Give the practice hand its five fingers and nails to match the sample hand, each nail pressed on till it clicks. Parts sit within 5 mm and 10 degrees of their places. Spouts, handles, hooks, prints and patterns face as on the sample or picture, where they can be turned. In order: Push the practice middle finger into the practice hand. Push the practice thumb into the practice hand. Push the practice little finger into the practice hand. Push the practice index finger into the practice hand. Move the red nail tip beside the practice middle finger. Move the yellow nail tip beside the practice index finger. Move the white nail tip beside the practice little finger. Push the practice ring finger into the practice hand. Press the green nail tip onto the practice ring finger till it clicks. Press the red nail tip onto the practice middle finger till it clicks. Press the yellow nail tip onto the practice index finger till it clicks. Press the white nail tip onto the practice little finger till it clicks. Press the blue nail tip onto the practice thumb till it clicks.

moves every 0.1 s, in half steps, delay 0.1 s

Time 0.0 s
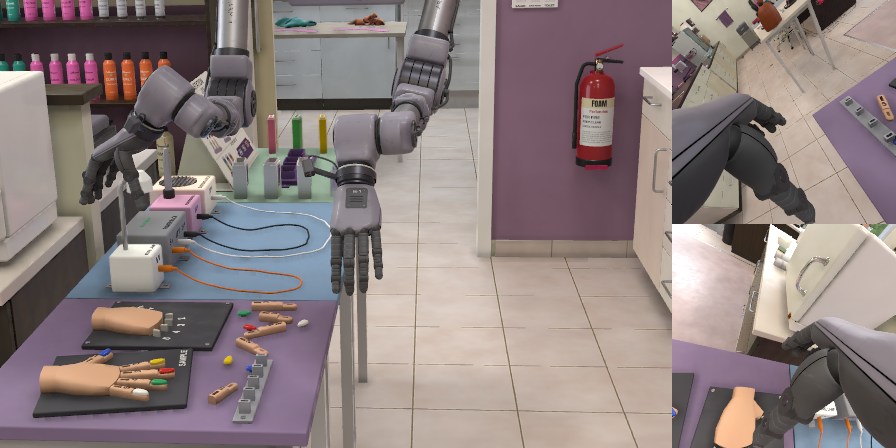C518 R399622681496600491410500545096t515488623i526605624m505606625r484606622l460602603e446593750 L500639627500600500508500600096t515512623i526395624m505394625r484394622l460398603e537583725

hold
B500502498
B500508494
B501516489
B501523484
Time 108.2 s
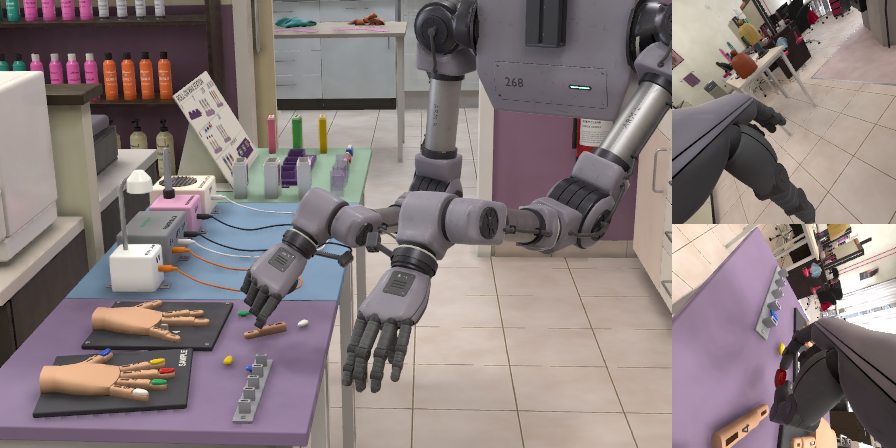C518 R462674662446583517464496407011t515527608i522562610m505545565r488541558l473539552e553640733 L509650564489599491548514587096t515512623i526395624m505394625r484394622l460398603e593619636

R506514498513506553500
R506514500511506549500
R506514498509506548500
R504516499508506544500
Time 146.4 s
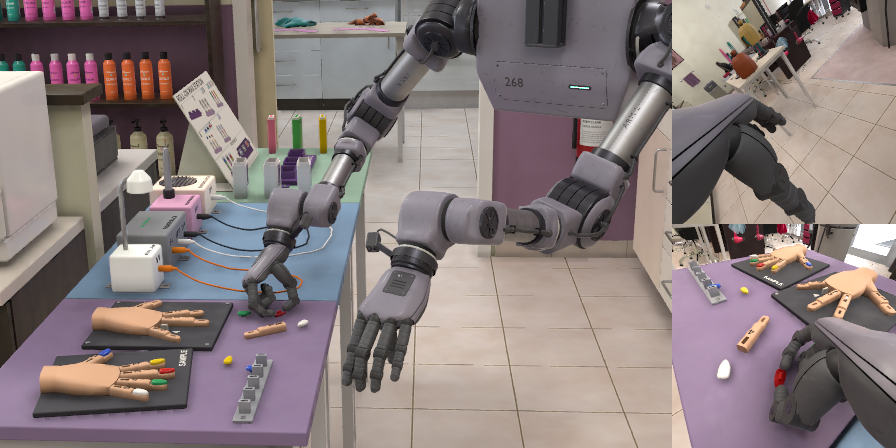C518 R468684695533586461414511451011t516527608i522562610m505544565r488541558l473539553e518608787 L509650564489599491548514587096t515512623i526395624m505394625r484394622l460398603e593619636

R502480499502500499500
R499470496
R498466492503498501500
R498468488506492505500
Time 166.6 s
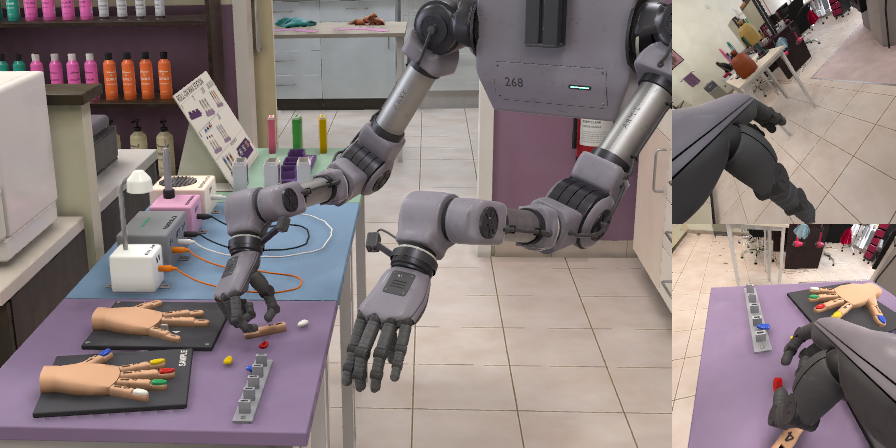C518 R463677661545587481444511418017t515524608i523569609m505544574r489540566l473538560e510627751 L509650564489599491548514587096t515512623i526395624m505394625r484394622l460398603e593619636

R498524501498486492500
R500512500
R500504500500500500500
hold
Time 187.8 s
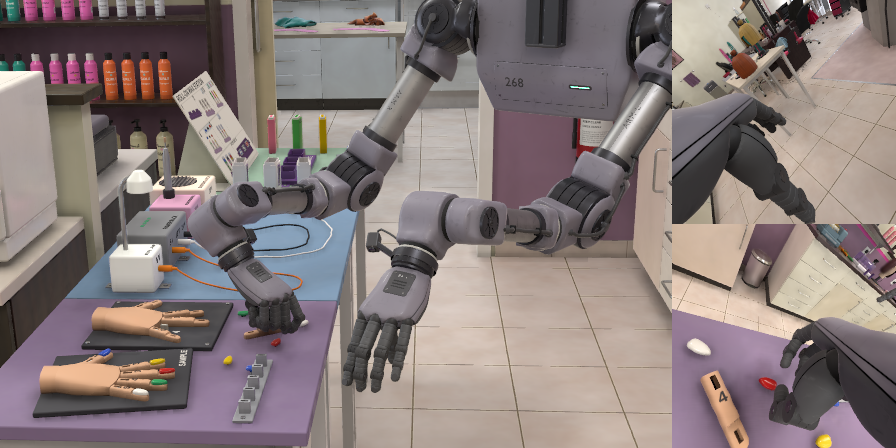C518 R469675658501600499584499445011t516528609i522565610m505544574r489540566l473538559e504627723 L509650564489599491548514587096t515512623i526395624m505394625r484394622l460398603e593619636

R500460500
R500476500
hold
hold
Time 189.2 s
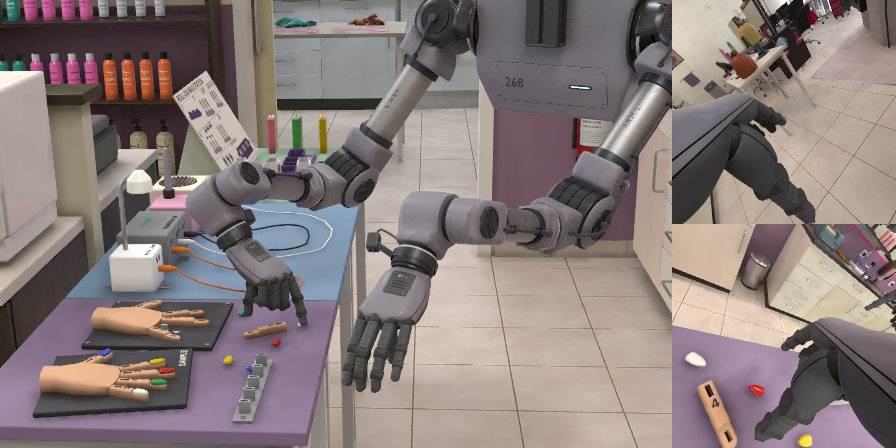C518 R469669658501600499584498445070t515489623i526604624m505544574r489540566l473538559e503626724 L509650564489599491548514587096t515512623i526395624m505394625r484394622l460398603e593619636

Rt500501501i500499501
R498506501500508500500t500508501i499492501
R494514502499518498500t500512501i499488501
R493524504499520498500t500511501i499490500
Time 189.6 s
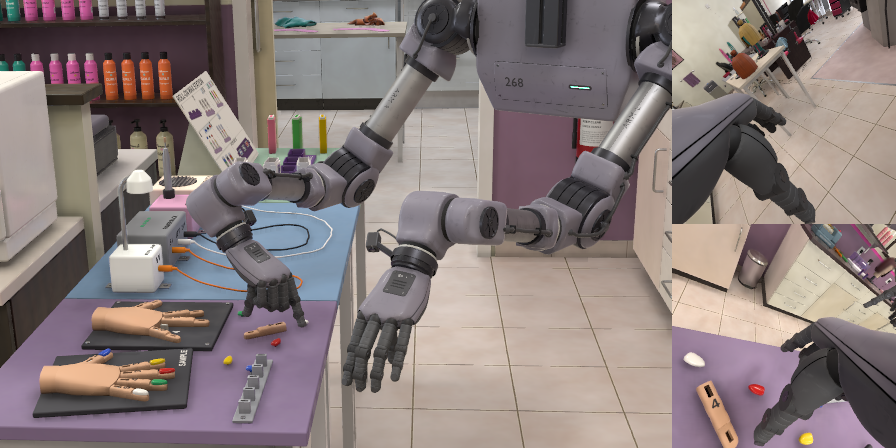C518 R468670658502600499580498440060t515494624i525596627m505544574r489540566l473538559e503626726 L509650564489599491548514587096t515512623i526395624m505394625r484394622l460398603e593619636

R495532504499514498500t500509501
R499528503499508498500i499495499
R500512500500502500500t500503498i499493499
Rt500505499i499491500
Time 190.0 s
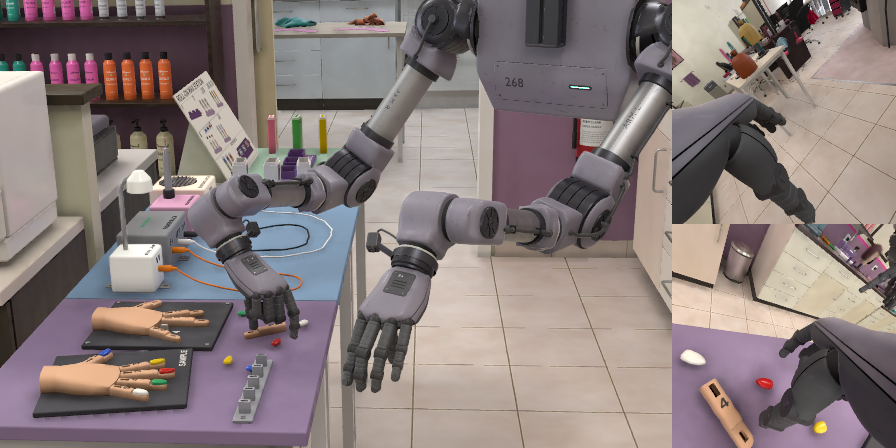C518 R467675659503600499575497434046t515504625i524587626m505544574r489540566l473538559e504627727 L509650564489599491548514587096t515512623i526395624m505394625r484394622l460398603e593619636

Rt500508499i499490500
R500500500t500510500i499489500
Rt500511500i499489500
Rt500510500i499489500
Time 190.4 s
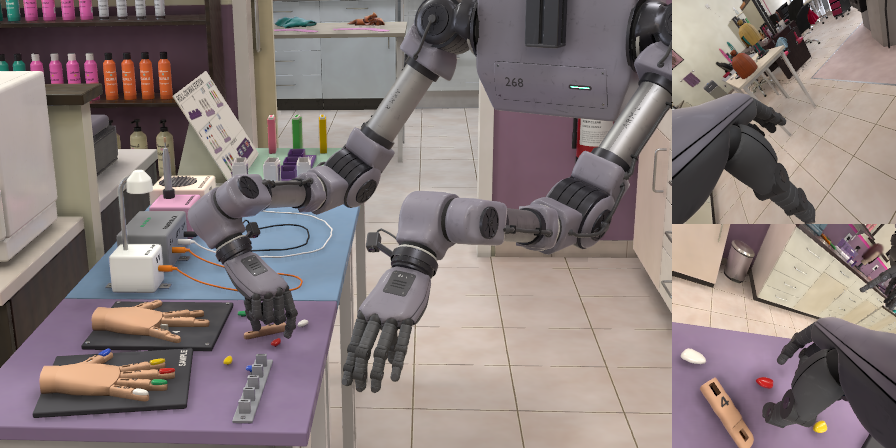C518 R467675659503600499576497435029t515515624i523574626m505544574r489540566l473538559e504627727 L509650564489599491548514587096t515512623i526395624m505394625r484394622l460398603e593619636

Rt500508500
Rt500508500i500495500
Ri500499500
Rt500502500i499494499m500500499r500500499
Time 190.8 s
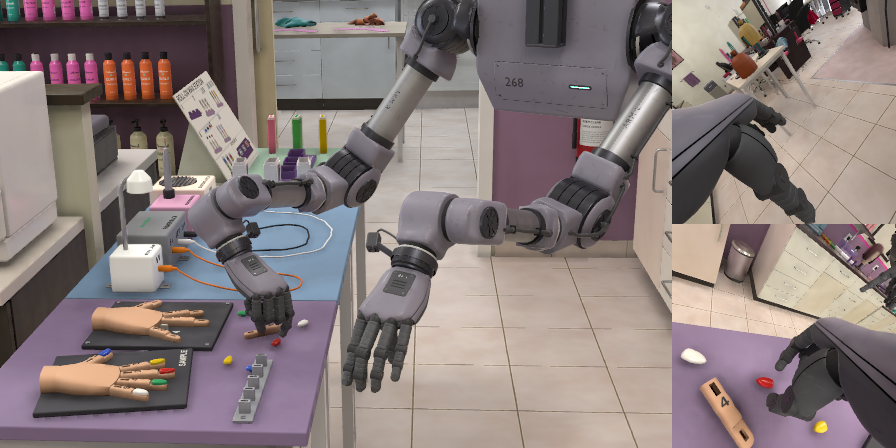C518 R467675659503600499576497435015t515525624i522566626m505544574r489540566l473538559e504627727 L509650564489599491548514587096t515512623i526395624m505394625r484394622l460398603e593619636

Ri500498500m500500501r500501500
Rt500503500m500500501r500501500
Ri500499500
R503508501t500502500i500501500r500499500
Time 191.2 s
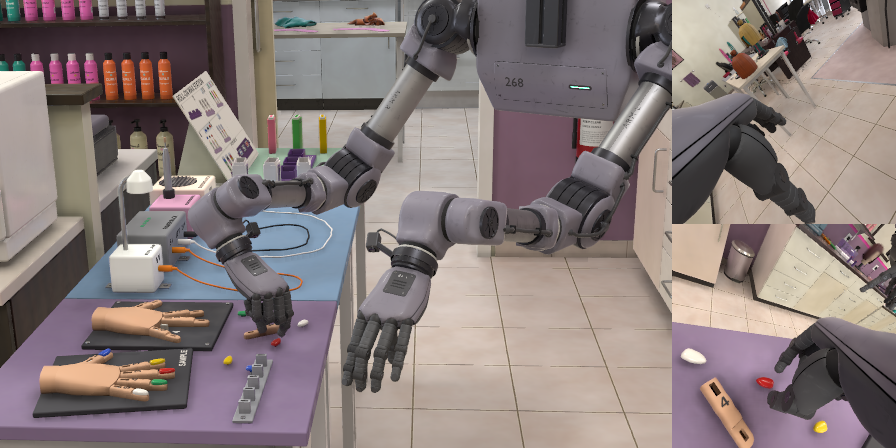C518 R467675659503600499576497435011t515527624i522564625m505544575r489541566l473538559e504627727 L509650564489599491548514587096t515512623i526395624m505394625r484394622l460398603e593619636

R508518504t500501500r500499500
R510524505499500498500t500501500i500501500
R505522503
R503514501
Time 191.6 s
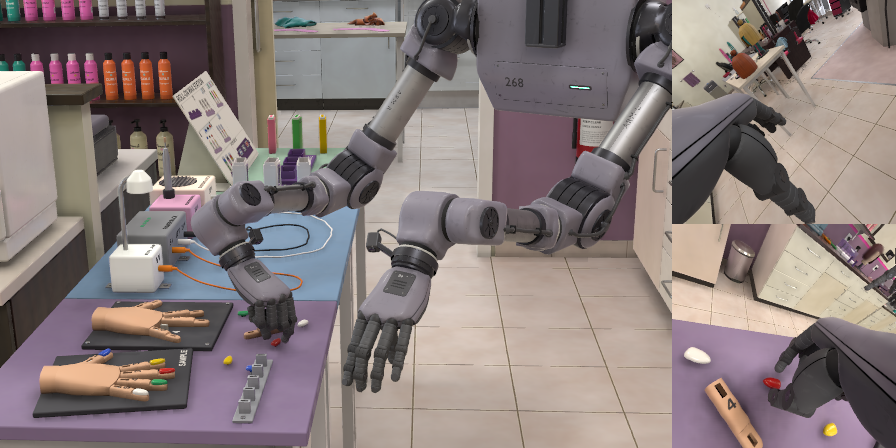C518 R469680660504600499576496435011t515528624i522564625m505544575r489540566l473538559e505627727 L509650564489599491548514587096t515512623i526395624m505394625r484394622l460398603e593619636

R500506500
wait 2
Rt500501500
Rt500504500i500496500
Rt500505500
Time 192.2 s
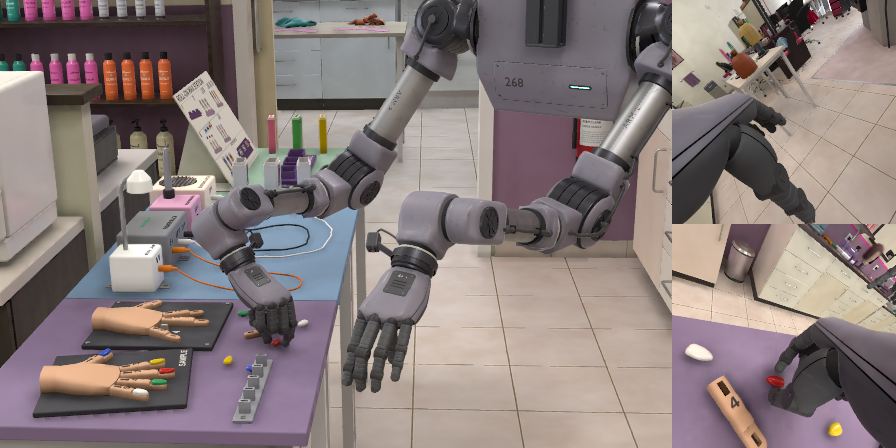C518 R469680660504600499576496435010t515529624i522564625m505544575r489540566l473538559e506628727 L509650564489599491548514587096t515512623i526395624m505394625r484394622l460398603e593619636

Rt500505500i500495500
Rt500505500i500495500
Rt500501500i500499500
Rt500505498i499495498m500500498r500500499l500500499
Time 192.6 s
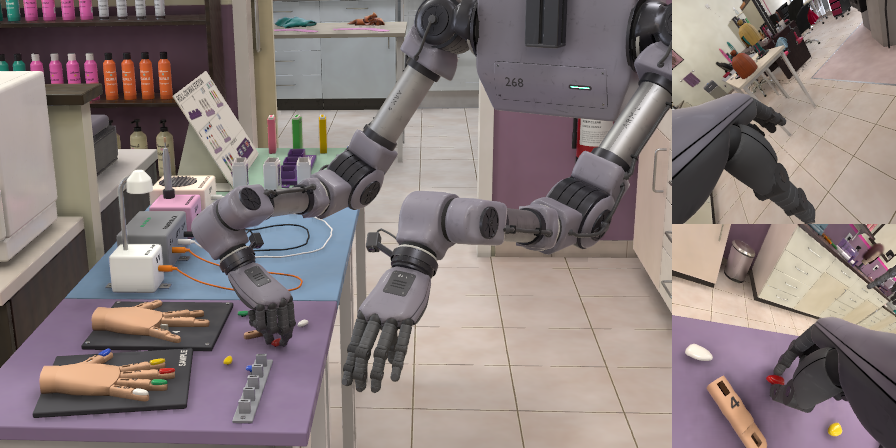C518 R469680660504600499576496435002t515534625i521559626m505544575r489540566l473538559e506628727 L509650564489599491548514587096t515512623i526395624m505394625r484394622l460398603e593619636

R500500500t500506497i499494497m500500497r500500497l500500497
Rt500507498i499493498m500500497
Rt501504499m500500497r500500497l500500498
Rm500500497r500500497l500500498
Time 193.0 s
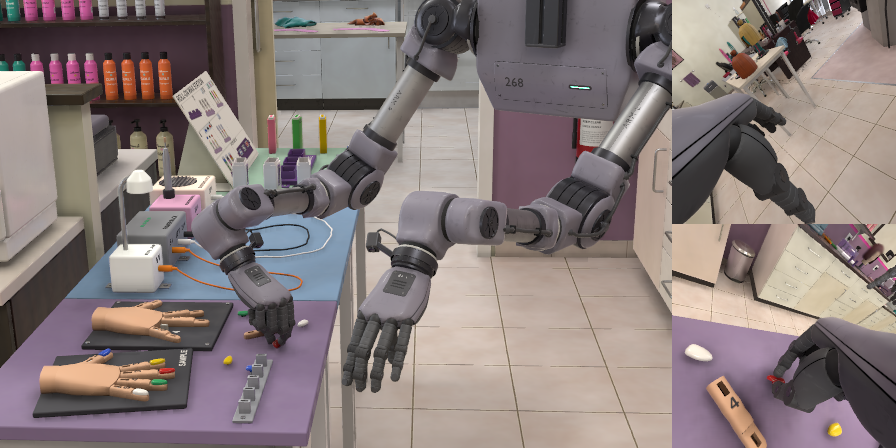C518 R469680660504600499576496435000t515538623i521555624m505544572r489540563l473538556e506628727 L509650564489599491548514587096t515512623i526395624m505394625r484394622l460398603e593619636

Rm500500497r500500497l500500498
Rt501504499m500500497r500500497l500500498
Rl500501498
Rt500502500i500499500m500500499r500501500l500501500
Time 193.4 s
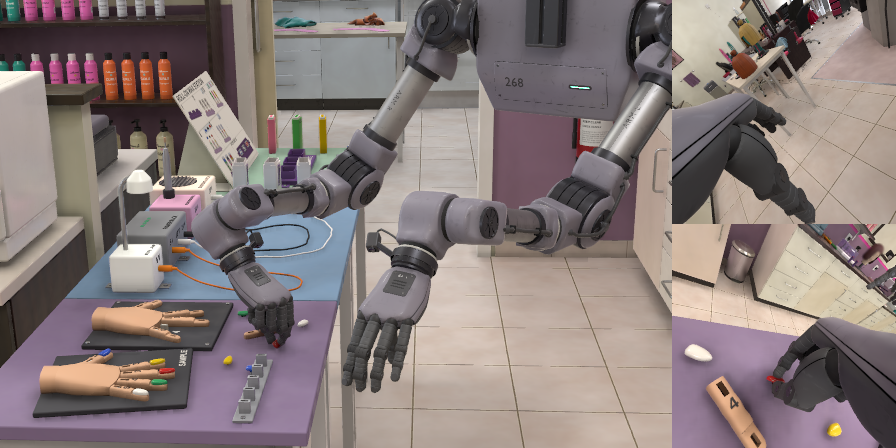C518 R469680660504600499576496435000t515538623i521555625m505544567r489540559l473538553e506628727 L509650564489599491548514587096t515512623i526395624m505394625r484394622l460398603e593619636

Rt500499500i500501500m500500502r500500502l500500501
hold
Rt500499500i500501500
Rt500499500i500501500
Rt500497500i500502500
Rt500495500i500505500
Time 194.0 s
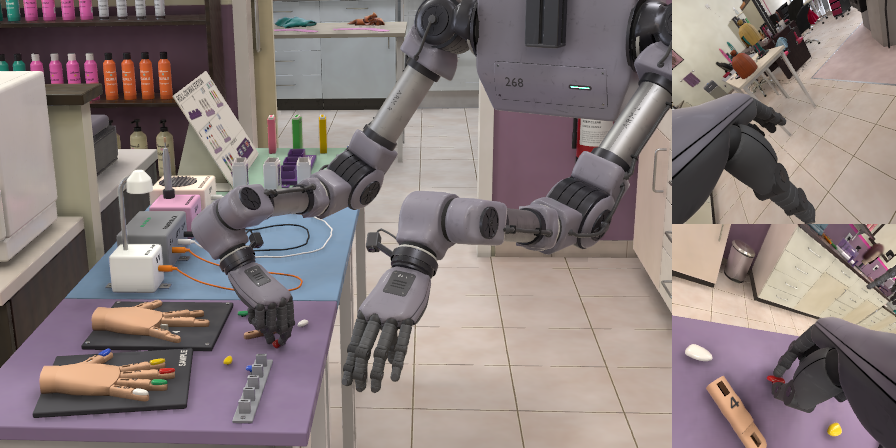C518 R469680660504600499576496435000t515536623i521557625m505544569r489540561l473538555e506628727 L509650564489599491548514587096t515512623i526395624m505394625r484394622l460398603e593619636

Rt500497500
Rt500497500i500504500m500500501r500500501l500500502
Rt500498501m500500503r500500503l500500503
Rt500497501i500502501m500500504r500500504l500500503
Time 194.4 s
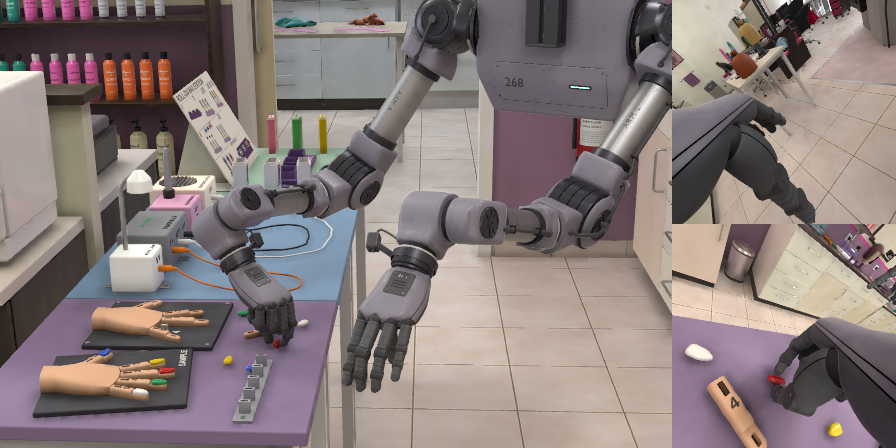C518 R469680660504600499576496435006t515532623i522562625m505544570r489540562l473538556e506628727 L509650564489599491548514587096t515512623i526395624m505394625r484394622l460398603e593619636

Rl500500503
Rm500500502
Rr500500501
hold
R500494500
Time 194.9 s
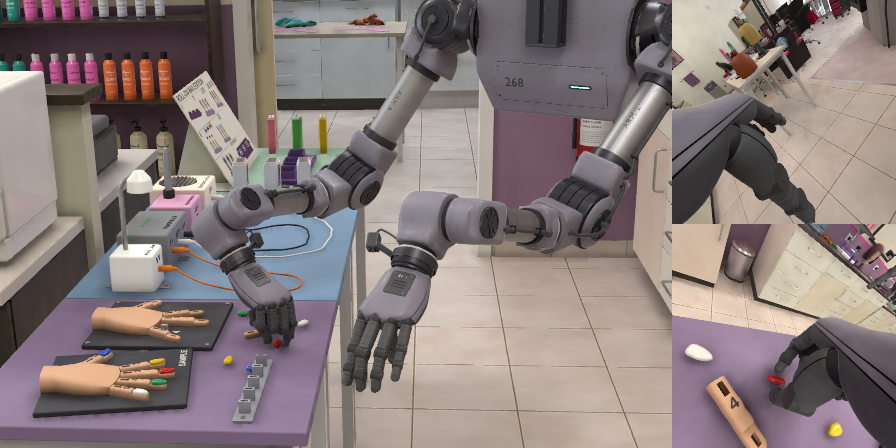C518 R469680660504600499576496435009t514530624i522564626m505544574r489540566l473538559e506628727 L509650564489599491548514587096t515512623i526395624m505394625r484394622l460398603e593619636

R500486500
R500478500
R500476500
R500464500
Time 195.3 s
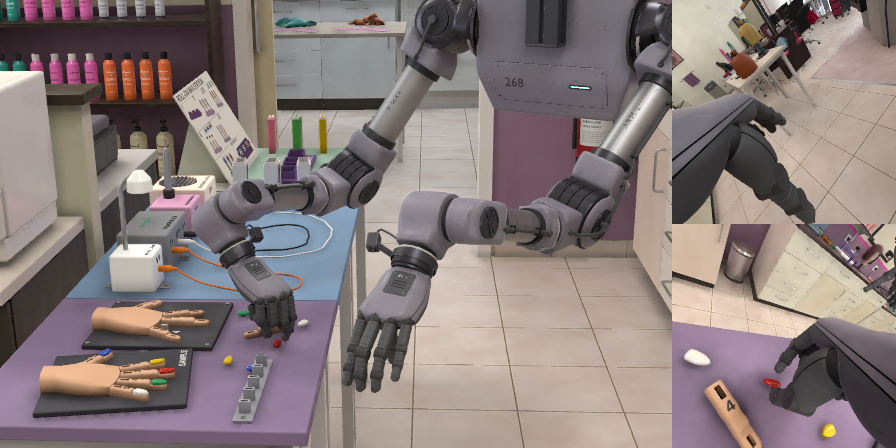C518 R469676659503600499576497435009t514530624i522564626m505544574r489540566l473538559e505627728 L509650564489599491548514587096t515512623i526395624m505394625r484394622l460398603e593619636

R501448502
R498446501
R500458500
R502474499
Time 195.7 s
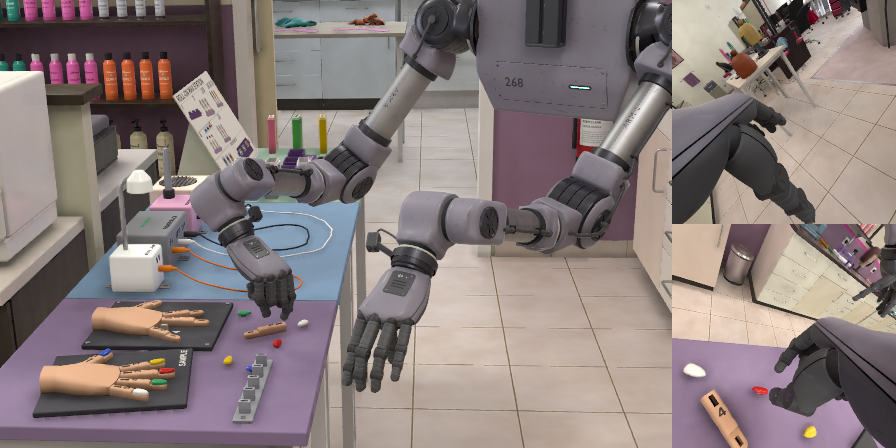C518 R469666660503600499576497435009t514530624i522564626m505544574r489540566l473538559e502625731 L509650564489599491548514587096t515512623i526395624m505394625r484394622l460398603e593619636

hold
hold
R498500501
Rt500497501i500504501
Rt500487502i501515502
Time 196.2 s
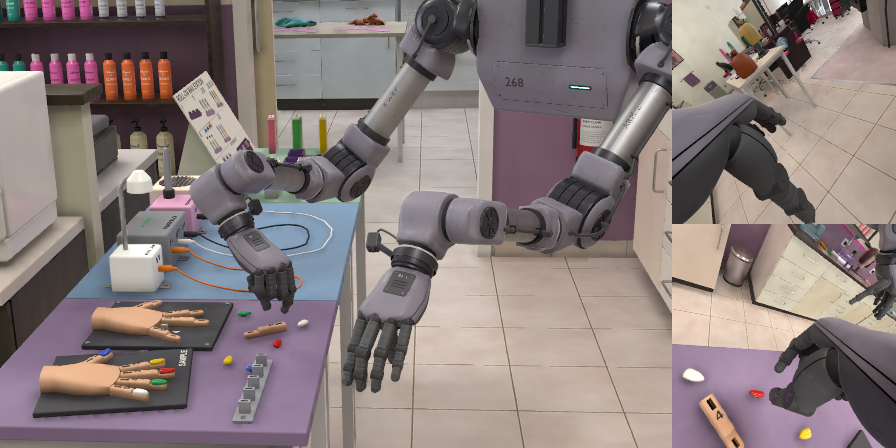C518 R469665660504600499576496435009t514529624i522564626m505544574r489540566l473538559e501625732 L509650564489599491548514587096t515512623i526395624m505394625r484394622l460398603e593619636

Rt500473502i502529502
Rt500465498i503534498
Rt501472496i503525496
hold
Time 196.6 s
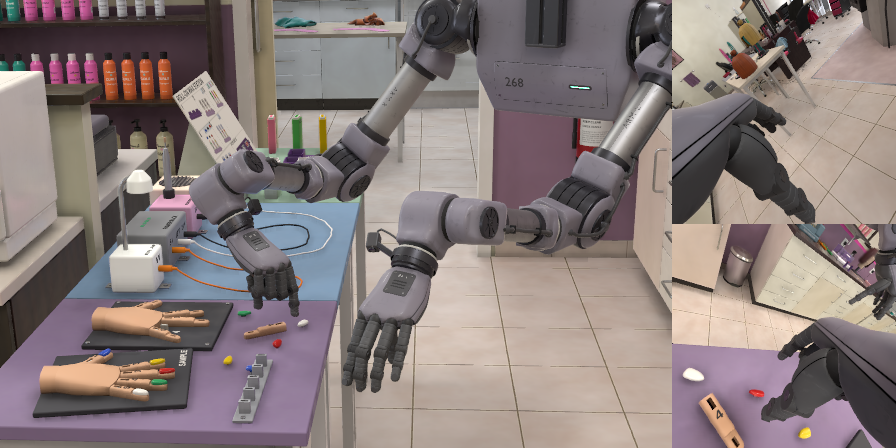C518 R469665660504600499576496435057t514499626i525597627m505544574r489540566l473538559e501625732 L509650564489599491548514587096t515512623i526395624m505394625r484394622l460398603e593619636

hold
hold
Rt500499500
Rt500501501i500498501
R499510498501496502500t500509501i499492501
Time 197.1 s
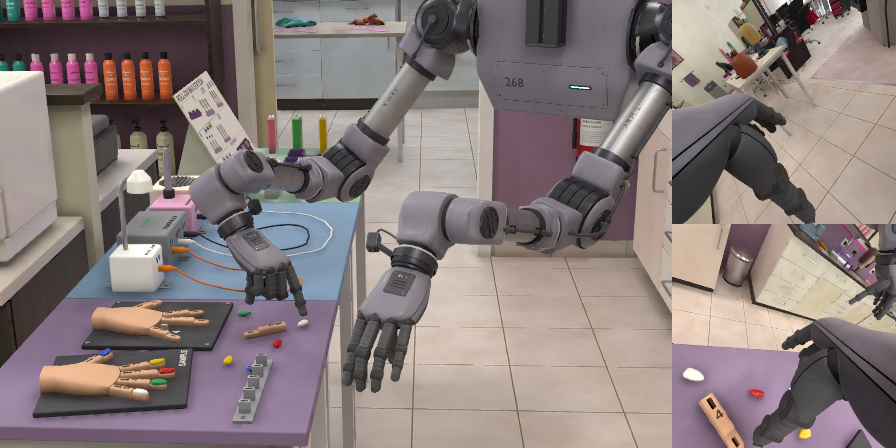C518 R469665660504600499576496435071t515488623i526605624m505544574r489540566l473538559e501625732 L509650564489599491548514587096t515512623i526395624m505394625r484394622l460398603e593619636

R500524494501490502500t500511501i499489501
R499540492501486502500t500512501i499489500
R497552490499482504500t500509501i499490497
R498550492501484504500i499490492
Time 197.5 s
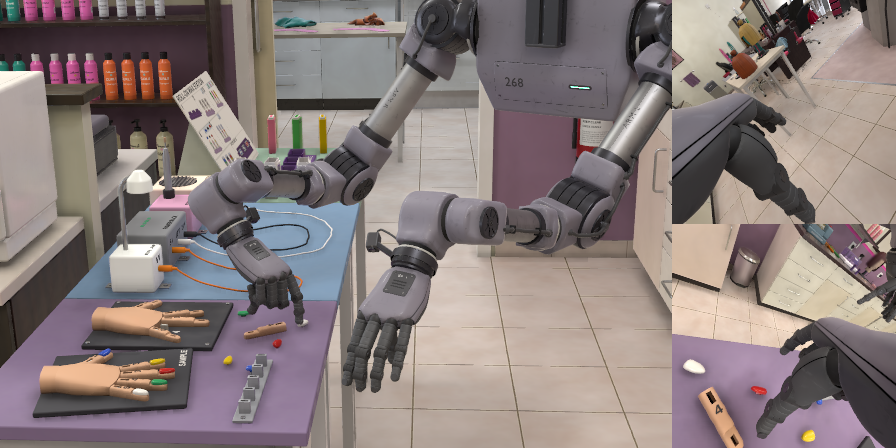C518 R468671659502600499581498441053t515499624i525592626m505544574r489540566l473538559e504626725 L509650564489599491548514587096t515512623i526395624m505394625r484394622l460398603e593619636

R499540496501490502500i500490488
R499526498t500501496i500491487
Rt500505492i499491492
Rt500508488i499491496
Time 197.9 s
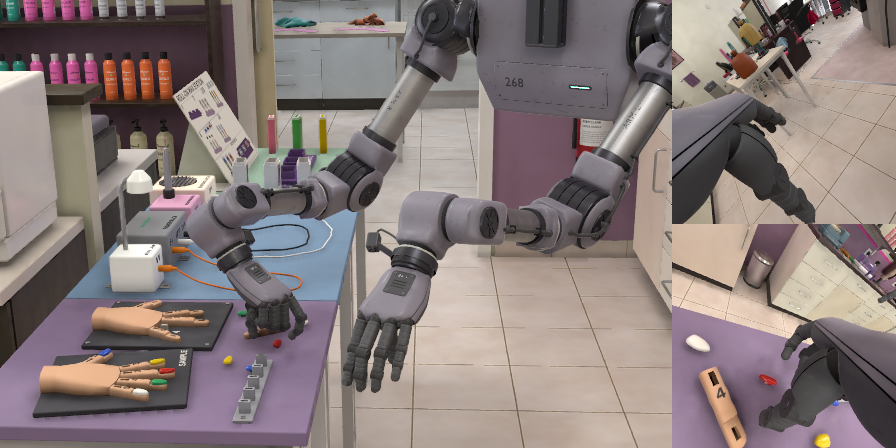C518 R468679658501600499584499446040t515505624i524577611m505544574r489540566l473538559e505627721 L509650564489599491548514587096t515512623i526395624m505394625r484394622l460398603e593619636

Rt500509486i499490499
Rt500509491i500495500
Rt500510495i500495500
Rt500511498i500496500
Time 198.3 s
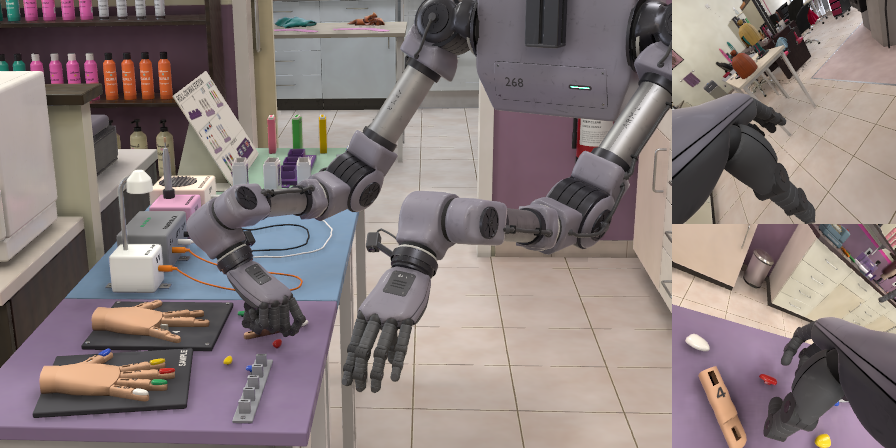C518 R468679658501600499584499446024t516517609i523568610m505544574r489540566l473538559e505627721 L509650564489599491548514587096t515512623i526395624m505394625r484394622l460398603e593619636

Rt500510499
Rt500502500
Rt500500501
Rt500501500
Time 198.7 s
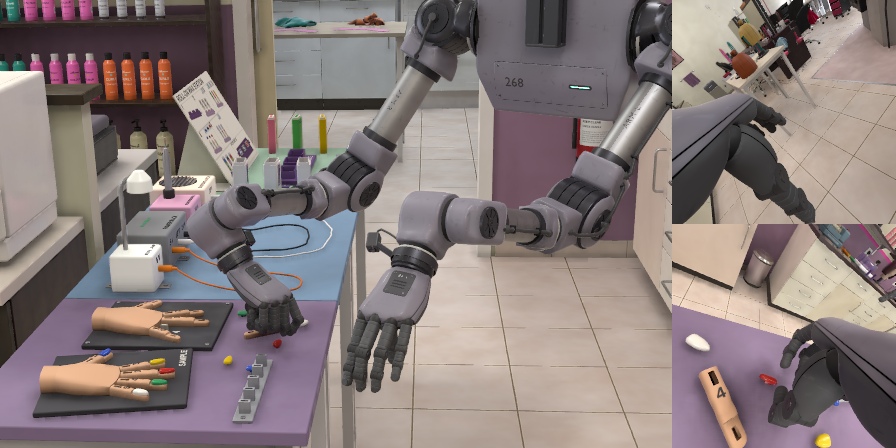C518 R468679658501600499584499446013t516526608i522564609m505544574r489540566l473538559e505627721 L509650564489599491548514587096t515512623i526395624m505394625r484394622l460398603e593619636

Rt500504500
Rt500502499i500497499r500500499
Ri500500501r500500501
R506500500498500492500i500501500r500500501
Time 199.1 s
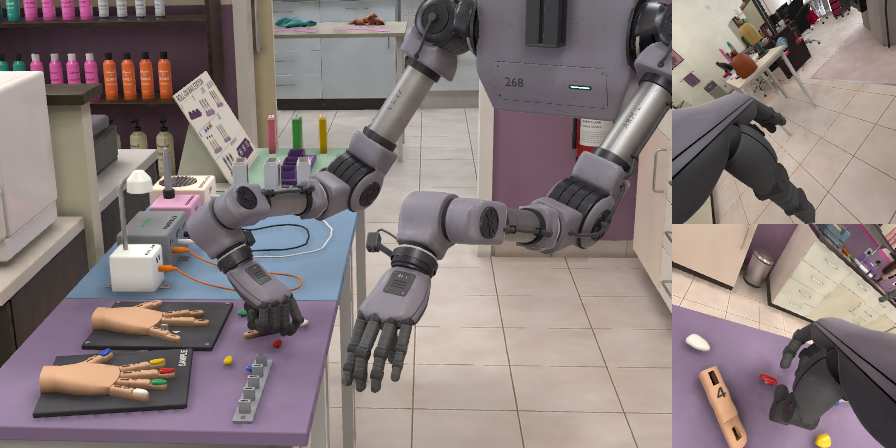C518 R468679658501600499584499446010t516528608i522563609m505544574r489540565l473538559e505627721 L509650564489599491548514587096t515512623i526395624m505394625r484394622l460398603e593619636

R516500497495500483500t500501500
R523498495492500475500
R527498493491500471500
R522504495493500477500
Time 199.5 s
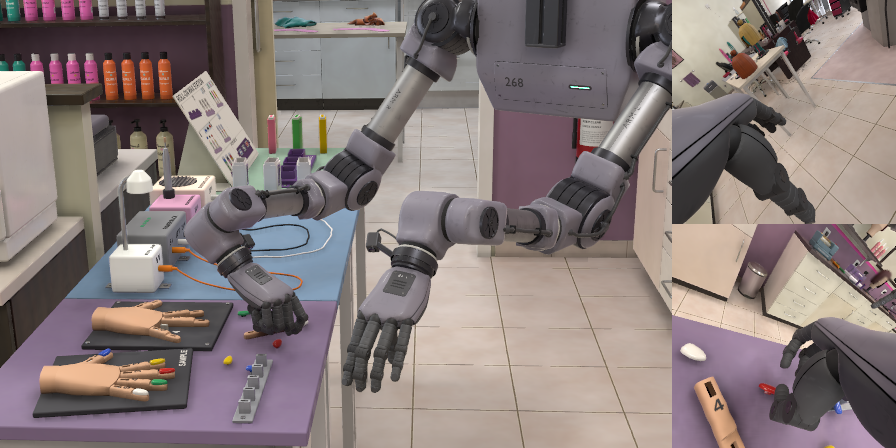C518 R473678657515599495583485447010t516529608i522564609m505544574r489540567l473538559e503626721 L509650564489599491548514587096t515512623i526395624m505394625r484394622l460398603e593619636

R512512498495500485500
R506516498
R500514500
R496508501
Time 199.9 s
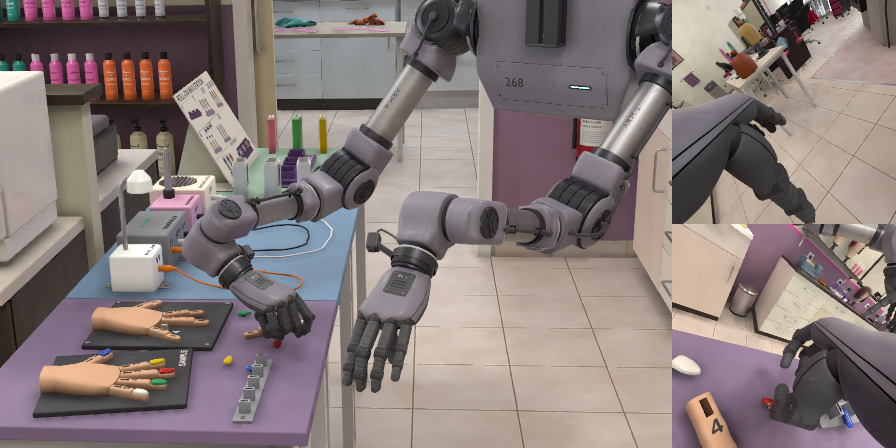C518 R475681656524597492581475447010t516529608i522564609m505544574r489540567l473538559e503625719 L509650564489599491548514587096t515512623i526395624m505394625r484394622l460398603e593619636

R492502502
R492502502
R493502504
Rt499499501
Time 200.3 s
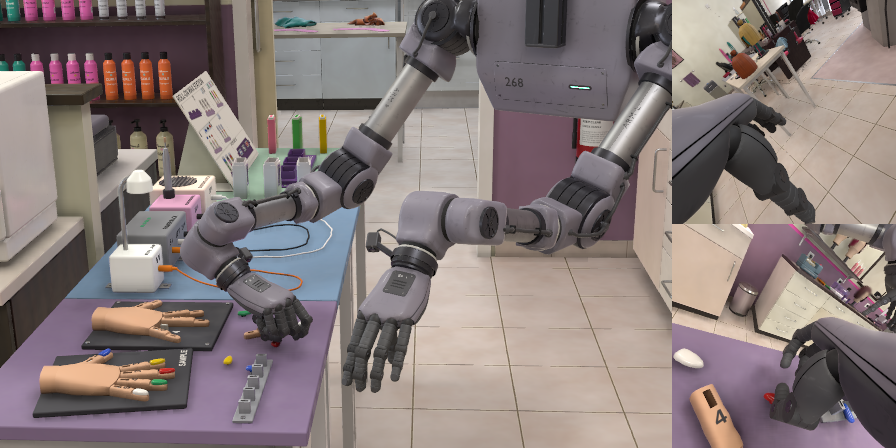C518 R474681657524597492581475447009t516530608i522564609m505544574r489540567l473538559e502624719 L509650564489599491548514587096t515512623i526395624m505394625r484394622l460398603e593619636

hold
hold
R500498500
R498494501
